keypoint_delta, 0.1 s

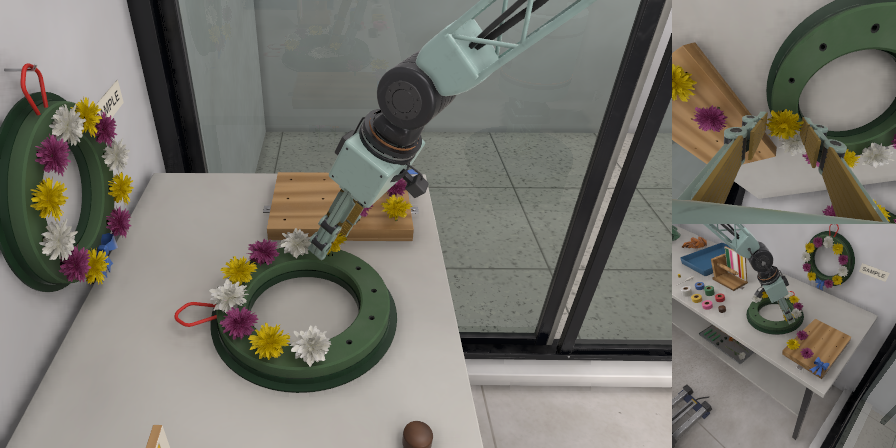R -10 598 754, -35 91 23, -56 0 -83, 58. Base. Camera 655, 0 61 80, 100 1 0

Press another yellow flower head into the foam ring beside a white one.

R500500500506501509494501491
